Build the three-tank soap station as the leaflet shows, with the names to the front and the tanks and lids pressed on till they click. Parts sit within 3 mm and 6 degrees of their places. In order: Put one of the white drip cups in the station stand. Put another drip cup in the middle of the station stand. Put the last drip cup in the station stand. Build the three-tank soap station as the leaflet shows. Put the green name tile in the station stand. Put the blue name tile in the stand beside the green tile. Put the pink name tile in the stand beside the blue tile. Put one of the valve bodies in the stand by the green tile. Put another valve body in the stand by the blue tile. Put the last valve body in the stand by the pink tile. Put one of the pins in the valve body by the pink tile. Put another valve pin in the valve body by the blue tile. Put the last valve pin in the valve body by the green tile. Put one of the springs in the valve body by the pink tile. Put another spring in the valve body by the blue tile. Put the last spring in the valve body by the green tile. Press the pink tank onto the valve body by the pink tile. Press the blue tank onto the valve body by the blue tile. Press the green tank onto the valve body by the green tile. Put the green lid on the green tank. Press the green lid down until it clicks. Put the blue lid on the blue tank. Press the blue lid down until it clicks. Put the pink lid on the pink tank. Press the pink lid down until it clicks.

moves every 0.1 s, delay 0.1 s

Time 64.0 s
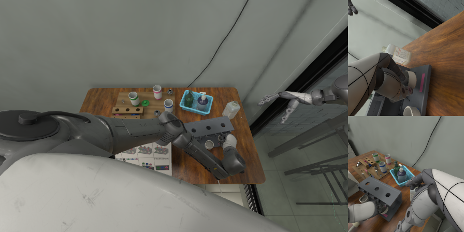C558 R613636339452582469458510590103t509490633i525612635m506613635r489613631e641584247 L570695327474587542443521420000t517458634i518446634m507451567r489454558e491618310 E522558

Lt508464480i507533479
Li508533479
hold
L497502502
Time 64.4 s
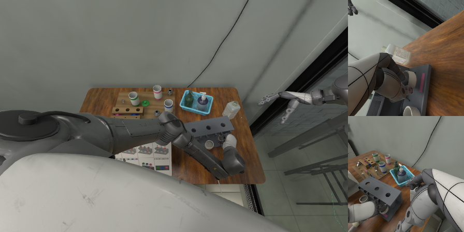C558 R613636339452582468458510590103t509490633i525612635m506613635r489613631e641584247 L570695327474587542443521421000t517457633i518446634m507451567r489454558e491618310 E522558

L497502501
L497501499
L497500499
L498500498
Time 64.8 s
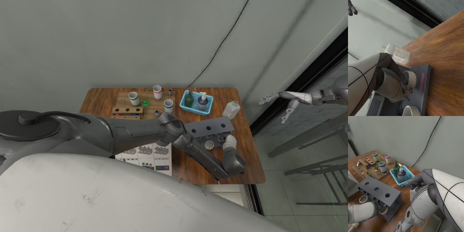C558 R613636339452582468458510590103t509490633i525612635m506613635r489613631e640584246 L570695326474587542443521420000t517457633i518446634m507451567r489454559e491618309 E522558

L499499497
L499499496
L499499495
L500499492t507471486i506528485r500499500
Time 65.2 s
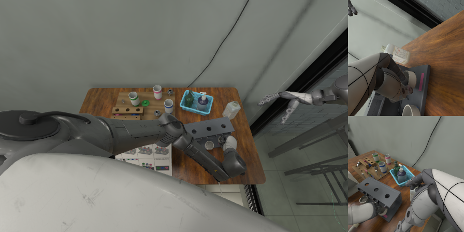C558 R613636339452582468458510590103t509490633i525612635m506613635r489613631e641584246 L570695325474587541444521420000t517457633i518446634m507451567r489454560e492618308 E522558

L501499491t506479491i504520490m500500499r500499499e506498497
L500499494t506485494i503515493
Lt505485494
Lt505484494
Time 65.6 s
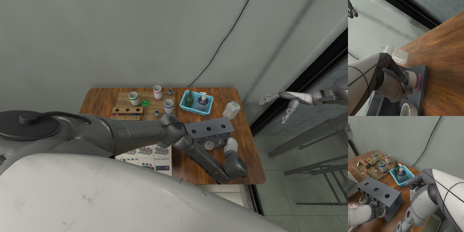C558 R613636339452582468458510590103t509490633i525612635m506613635r489613631e641584246 L570695322474588541444520420000t517458633i520445635m507451567r489453559e493618307 E522558

R498499500 Lt506485494i501517492m500500501
Lt506485494r500501501
Lt506484495i501516493
L499501500t506483494i503514494
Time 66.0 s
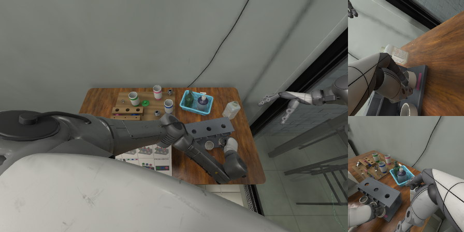C558 R613636339452582468458510590103t509490633i525612635m506613635r489613631e641584246 L570695322474588540444520420000t517458634i518445634m507451567r489453560e493618307 E522558

L500506501t506483494
L501508501t506484494i502516493
L501508501t506484494i500517492
L500506501t506484494i500517492
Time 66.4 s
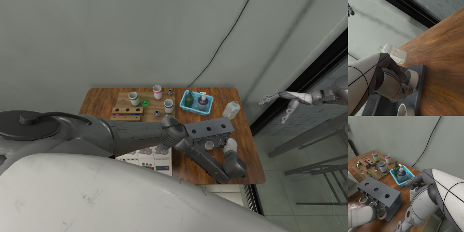C558 R613636339452582468458510590103t509490633i525612635m506613635r489613631e641584246 L571698322474588540444520420000t517458634i522445635m507451568r489454560e493619305 E522558

L499505500t506484494
L499503499t507484494
Lt507484494i503515494
Lt507484494
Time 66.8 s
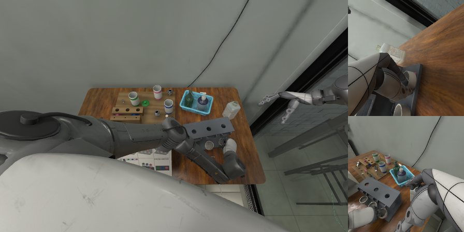C558 R613636339452582468458510590103t509490633i525612635m506613635r489613631e641584246 L571700323474588541444520420000t517458634i518445635m507451568r489454560e494619304 E522558

Lt507484494i503515493
Lt507484494i502516492
Lt503492498i500508497
Lt500501500i499500500
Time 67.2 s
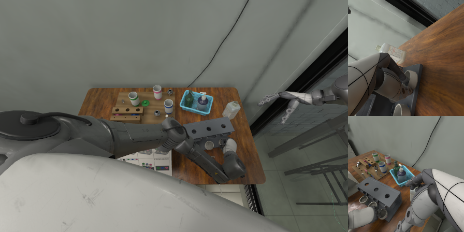C558 R613636339452582468458510590103t509490633i525612635m506613635r489613631e641584246 L571700323474588540444520420000t517458634i520445635m507451568r489454560e494619303 E522558

Li500499500
hold
Lt500500499i500499500
Lt500501500
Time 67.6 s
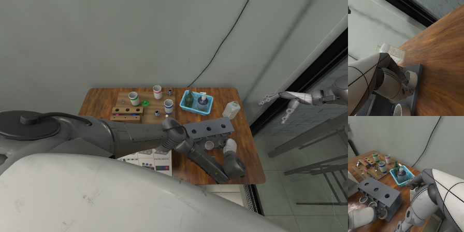C558 R613636339452582468458510590103t509490633i525612635m506613635r489613631e641584246 L571700323474588540444520420000t517460634i520443635m507451568r489454560e494619303 E522558

Lt499505500i499495500m500500501
Lt499508500i498489500m500501505r500502505
Li498490500m500501506r500501506
Lt499503500i498494500m500503506r500501506
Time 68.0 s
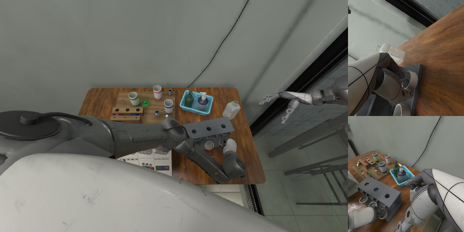C558 R613636339452582468458510590103t509490633i525612635m506613635r489613631e641584246 L571700323474588540444520420005t516466634i518436635m507452570r489455563e494619304 E522558

Lm500500505r500501506
Lm499499504
Lm499499504r500501504
Lt500499500
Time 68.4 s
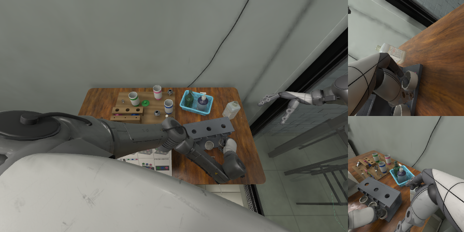C558 R613636339452582468458510590103t509490633i525612635m506613635r489613631e641584246 L571700323474588540444520420009t516467634i517432635m507452577r489456570e494619304 E522558

Lm500500502
L499498500m500500502
hold
L498498500
hold
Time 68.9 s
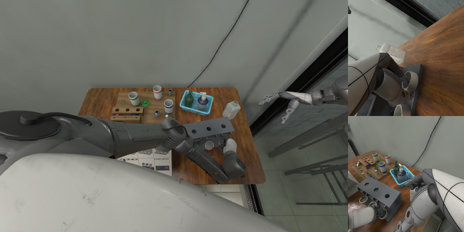C558 R613636339452582468458510590103t509490633i525612635m506613635r489613631e641584246 L571700323474588540444520420008t516466634i517432635m507453580r489456571e494619304 E522558

hold
L501493497
L504483493
L504472491
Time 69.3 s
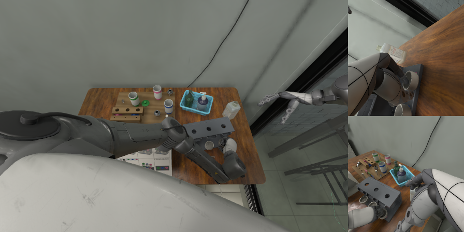C558 R613636339452582468458510590103t509490633i525612635m506613635r489613631e641584246 L571699322474588540444520420007t516466634i517432635m507453580r489456571e494619304 E522558

L502463494e501489516
L500457498e500487520
L499454499e500487520
L500457506501501500500e499486520
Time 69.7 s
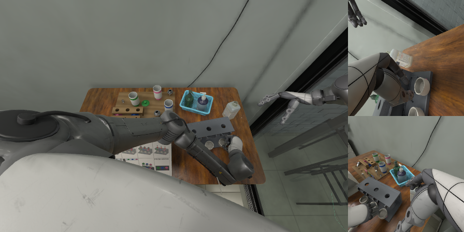C558 R613636339452582468458510590103t509490633i525612635m506613635r489613631e641584246 L573685320475588541443520420007t516466634i517432635m507453580r489456571e493615311 E522558

L502462516502505500500e497482524
L505473529503510499500e493479529
L507486542504514498500e488478532
L507492550504516497500e484477533
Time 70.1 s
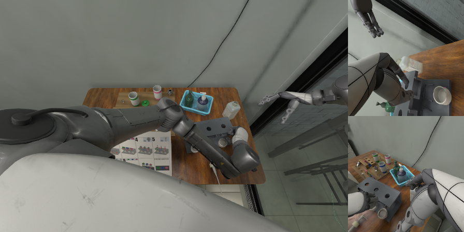C558 R613636339452582468458510590103t509490633i525612635m506613635r489613631e641584246 L575669327479587544438523425007t516466634i517432635m507453580r489456571e491608321 E522558

L506492552504517498500e481475533
L503490551503518499500e480472533
L500487549503519500500e478470532
L497484548503519501500e476468530
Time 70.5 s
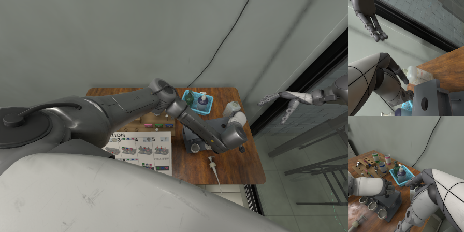C558 R613635339452582468458510590103t509490633i525612635m506613635r489613631e641584245 L578666348492585553422528444007t516466634i517432635m507453580r489456571e484598334 E522558

L493483546502519502500e476467528
L489483543501519503500e476466526
L486482540501519505500
L482482536501518506500
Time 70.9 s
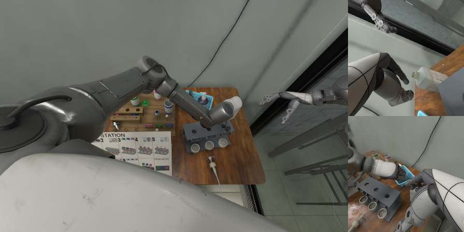C558 R613636338452582468458510590103t509490633i525612635m506613635r489613631e641584245 L577659368504582557409526468007t516466634i517432635m507453580r489456571e474584347 E522558

L479482533500518507500
L476483528499517508500
L473484525499517509500
L470487520498516510500
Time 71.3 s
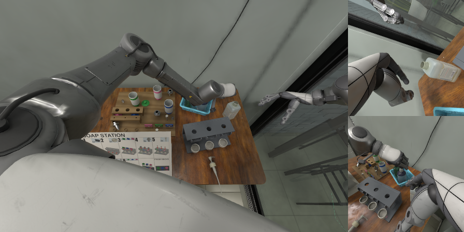C558 R613635338452582468458510590103t509490633i525612635m506613635r489613631e641584245 L570652382510582556402516493007t516466634i517432635m507453580r489456571e464570354 E522558

L468489517498516511500
L467491513498516511500
L465492510497515511500
L463495506497515511500
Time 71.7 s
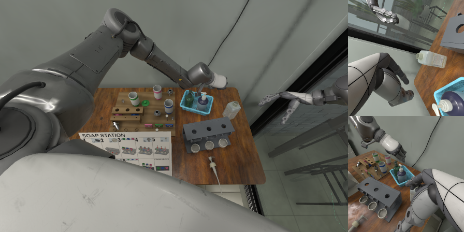C558 R613635338452582468458510590103t509490633i525612635m506613635r489613631e641584245 L558647389510584553401501517007t516466634i517432635m507453580r489456571e456555358 E522558

L462498503496515511500
L463501500496516511500
L463502498496516511500
L463504495496515511500
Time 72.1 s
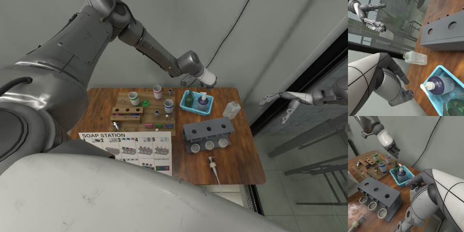C558 R613635338452582468458510590103t509490633i525612635m506613635r489613631e641584245 L543647390509588547409488539007t516466634i517432635m507453580r489456571e452544359 E522558

L462506492495515511500e496492500
L463508490495516510500e495497500
L462510488494516510500
L464511486494516509500
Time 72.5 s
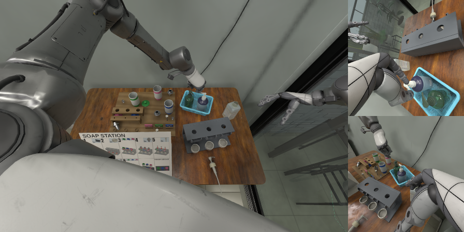C558 R613636338452582468458510590103t509490633i525612635m506613635r489613631e641584245 L528650387506591541423478559007t516466634i517432635m507453580r489456571e448539359 E522558

L465512485494517508500
L465514483493517508500e493510500
Re498503504 L465514482493517508500e491516500
L465514481493516507500e488520500
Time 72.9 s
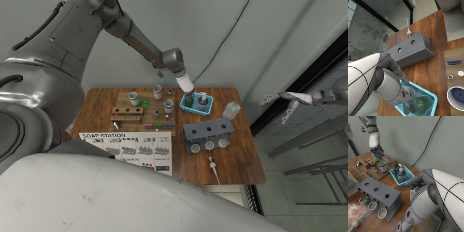C558 R613636338452582468458510590103t509490633i525612635m506613635r489613631e641584245 L514654381504595532442476578007t516466634i517432635m507453580r489456571e445539359 E522558

Re498499505 L466514480492516506500e488521499
L466515479492516505500e492518499
L467514478491517505500e494520499
L468514477491517505500e493521498
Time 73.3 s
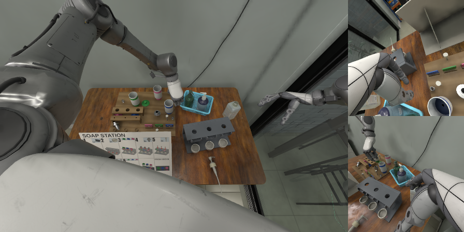C558 R614636338452582468458510590103t509490633i525612635m506613635r489613631e641584245 L500660372503598522465481592007t516466634i517432635m507453580r489456571e439546358 E522558

L468513477490516504500
L469513478490516503500
L471515479490516503500
L478522483492512503500e503528497
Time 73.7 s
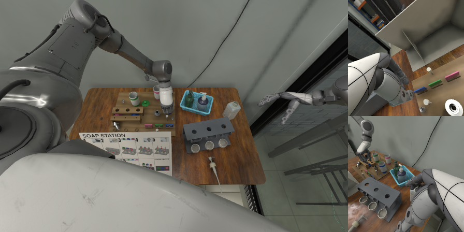C558 R614636338452582468458510590103t509490633i525612635m506613635r489613631e641584245 L487666363502600507489493599007t516466634i517432635m507453580r489456571e435552357 E522558

L486532490496506502500e503535495
L493535494
L497531497
L499520498
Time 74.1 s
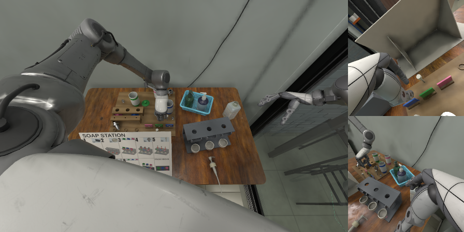C558 R614636338452582468458510590103t509490633i525612635m506613635r489613631e641584245 L480678358500600500500500600007t516466634i517432635m507453580r489456571e436564356 E522558

L499508499
hold
L499500499500500500500
hold
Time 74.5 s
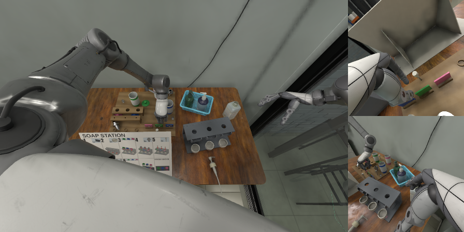C558 R613636338452582468458510590103t509490633i525612635m506613635r489613631e641584245 L480683358500600500500500600007t516466634i517432635m507453580r489456571e437568355 E522558

hold
Rt500503501i500503499m500501500 L500499499
Rt503523505i501514494m500509499r500503499
Rt510562501i503530483m499524495r498515495
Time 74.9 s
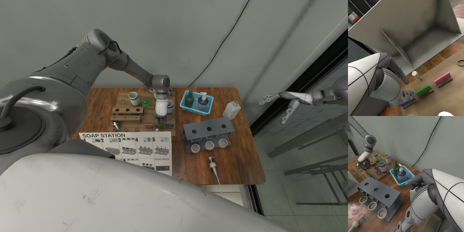C558 R614636338452582468458510590103t509490633i525613635m506613635r489613631e641584245 L480684358500600500500500600007t516466634i517432635m507453580r489456571e438569355 E522558

Rt517592482i503535475m499540485r495528487
Rt517587469i503530474m498536482r493535479
Rt513559465i502515485m499523486r495522485 L499499499
Rm499513489r497511491
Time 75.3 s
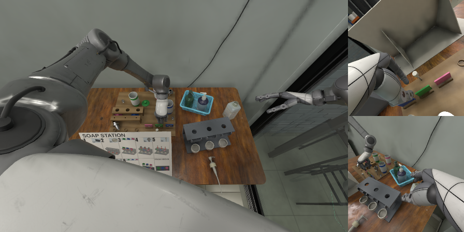C558 R614636338452582468458510590056t524577624i528647613m505652623r484641619e641584245 L480684358500600500500500600007t516466634i517432635m507453580r489456571e438569355 E522558

Rt503511489i501500500m500505495
Rt500501498i501496504m500477514r500491507
Rt499493501i502483514m500414518r503441520
Rt498487501i502475518m501385477r507397492
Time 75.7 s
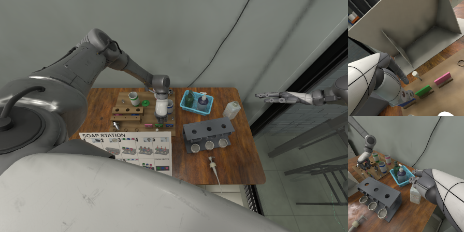C558 R614636338452582468458510590033t530604601i529650611m505658617r481650612e641584245 L480684358500600500500500600007t516466634i517432635m507453580r489456571e438569355 E522558

Rt497485501i502481512m501412438r507404449
Rt498489500i501489506r505448438
Rt499493500i501495501
Rt500498498
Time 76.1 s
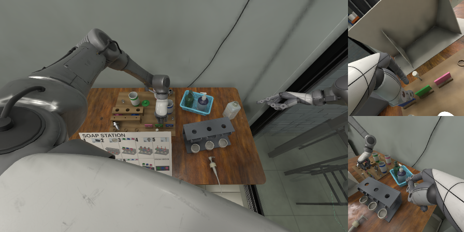C558 R614636338452582468458510590000t528590603i531622631m506543577r489539578e641584245 L480684358500600500500500600007t516466634i517432635m507453580r489456571e438569355 E522558

Rt500498499i500500499r500501494
R496502495501500500500t500499499i500502499m500500498
R492509489504501501500t500499500r500501496
R487520482506501501500i501503498
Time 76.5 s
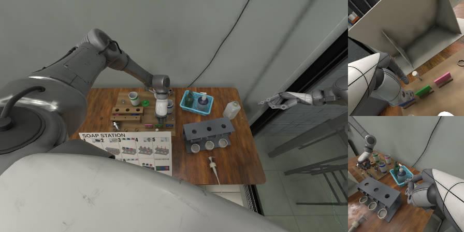C558 R613636338452582469458509590000t527586602i531616633m505543571r489540565e641585244 L480684358500600500500500600007t516466634i517432635m507453580r489456571e438569355 E522558

R482532476505501501500
R480540473505500502500
R480542473505500502500i500503498
R480542474505501501500e491522475
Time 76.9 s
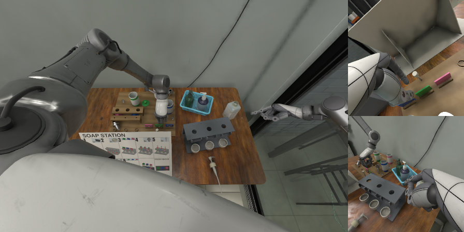C558 R607649329450583476458502591000t527585603i531615634m505543570r489540563e640593233 L480683358500600500500500600007t516466634i517432635m507453580r489456571e438569355 E522558

R479543473506501501500e490522475
R480543473506501502500
R480543473506501502500
R481542474506501501500
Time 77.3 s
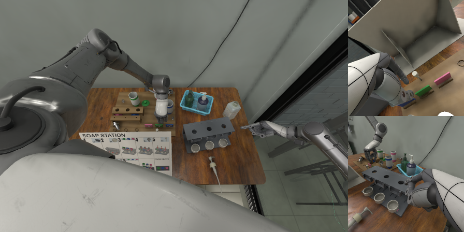C558 R598667319448584483459493591000t527585603i530614634m505543570r489540563e636602221 L480683358500600500500500600007t516466634i517432635m507453580r489456571e438569355 E522558

R481543475505501501500
R483542477505501501500
R485542480505500501500
R488542484505500501500
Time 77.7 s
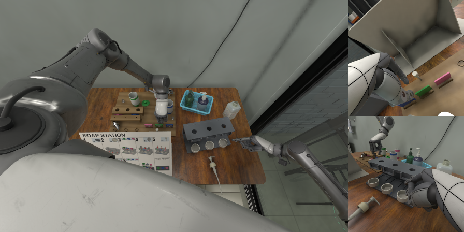C558 R591686309446584490461485591000t527585603i530614634m505543570r489540563e628612212 L480683358500600500500500600007t516466634i517432635m507453580r489456571e438569355 E522558

R490542488505501501500
R493537492505501500500
R497530494504501500500
R499519501
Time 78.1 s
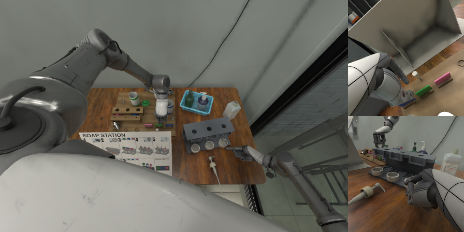C558 R586703304445583497462478590000t527585603i530614634m505543570r489540563e618622211 L480683358500600500500500600007t516466634i517432635m507453580r489456571e438569355 E522558

R498508510501500500500
R497501516e498501520
R497499517e500499520
R497499517
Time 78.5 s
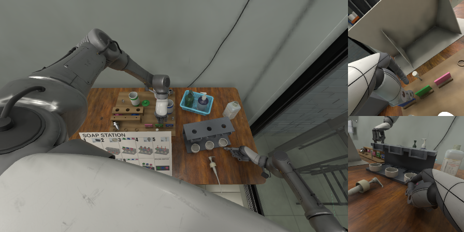C558 R586709308444583499462476589000t527585603i530614634m505543570r489540563e614625216 L480683358500600500500500600007t516466634i517432635m507453580r489456571e438569355 E522558

R497499516
R497498517
R498499516
R498499516
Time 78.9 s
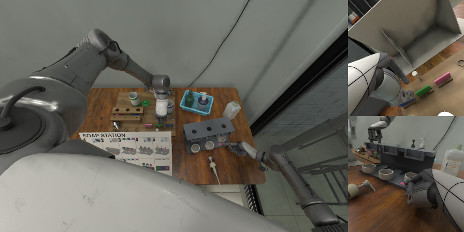C558 R585709315444583499462476589000t527585603i530614634m505543570r489540563e614625223 L480684358500600500500500600007t516466634i517432635m507453580r489456571e438569355 E522558

R498499514
R498498512
R498499508
R498499505
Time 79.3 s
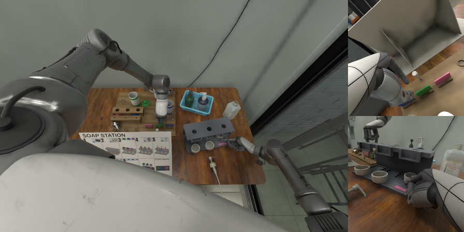C558 R584709321444583498462476589000t527585603i530614634m505543570r489540563e612625229 L480684358500600500500500600007t516466634i517432635m507453580r489456571e438569355 E522558

R499499502
R501498494
R503497483
R504496476
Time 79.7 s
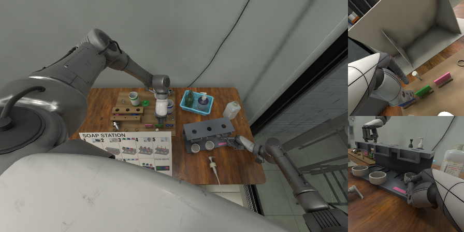C558 R584709322444583499462476589000t527585603i530614634m505543570r489540563e612625230 L480684358500600500500500600007t516466634i517432635m507453580r489456571e438569355 E522558

R504496475
R504497481
hold
hold
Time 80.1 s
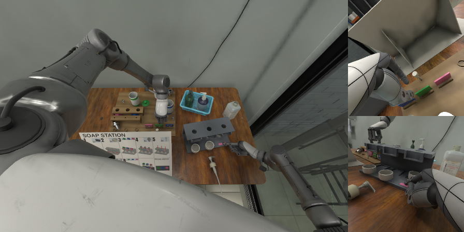C558 R586707313445583499462476589000t527585603i530614634m505543570r489540563e614625221 L480683358500600500500500600007t516466634i517432635m507453580r489456571e438569355 E522558

hold
hold
hold
R500499498
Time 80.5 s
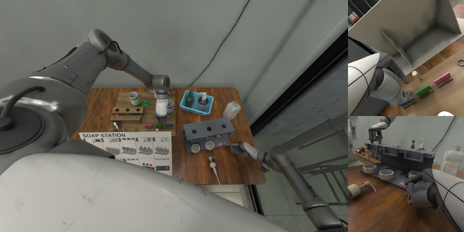C558 R586707313444583499462476589000t527585603i530614634m505543570r489540563e614625220 L480684358500600500500500600007t516466634i517432635m507453580r489456571e438569355 E522558

hold
hold
R500499500
hold
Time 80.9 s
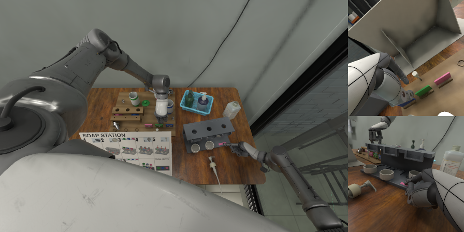C558 R586707313444583499462476589000t527585603i530614634m505543570r489540563e614625220 L480684358500600500500500600007t516466634i517432635m507453580r489456571e438569355 E522558

R499498499500500499500
R497495498500498496500
R493490496500495493500
R483482491500493489500e518486490
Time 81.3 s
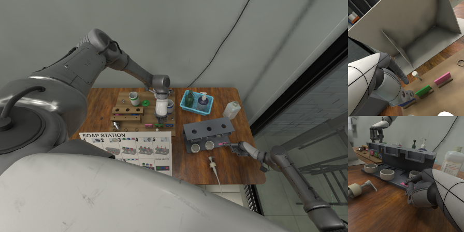C558 R585706312448585497459478589000t527585603i530614634m505543570r489540563e615624219 L480684358500600500500500600007t516466634i517432635m507453580r489456571e438569355 E522558

R473477486500492486500
R468478483500491486500
R469484484500491486500
R475496488500491486500
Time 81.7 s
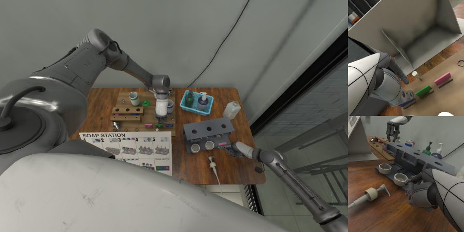C558 R575699307466594492445488583000t527585603i530614634m505543570r489540563e622618214 L480684358500600500500500600007t516466634i517432635m507453580r489456571e438569355 E522558

R482506493500492486500
R489511496500493489500
R494511498501495492500
R498507502505496495500
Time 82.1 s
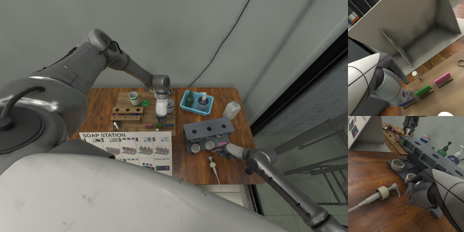C558 R570701304484598489435499576000t527585603i530614634m505543570r489540563e620621214 L481684358500600500500500600007t516466634i517432635m507453580r489456571e438569355 E522558

R498503506509496497500
R499502510514496497500
R499503512517495497500
R499503513518495497500
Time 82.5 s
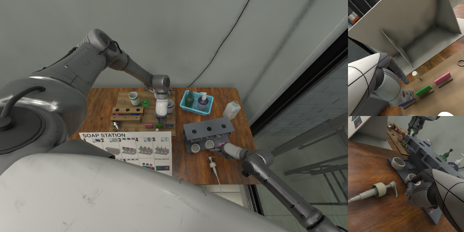C558 R569703308490599503431491571000t527585603i530614634m505543570r489540563e618622213 L480684358500600500500500600007t516466634i517432635m507453580r489456571e438569355 E522558

R498503514518495497500
R498504514518495497500
R498504514518495497500
R498503514518494497500
